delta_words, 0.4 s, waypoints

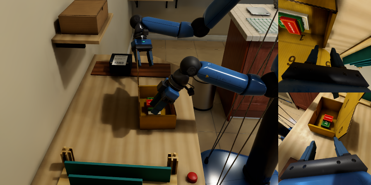R 28 609 1120, 18 73 -66, -87 -20 -45, 60. L 60 637 806, -56 83 -2, 4 0 -100, 40. Base. Camera 755, 0 57 82, 100 0 0

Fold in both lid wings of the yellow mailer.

R left 79 down 7 away 4 tipnear 11 cw 21 tipright 13 L right 0 B500500500
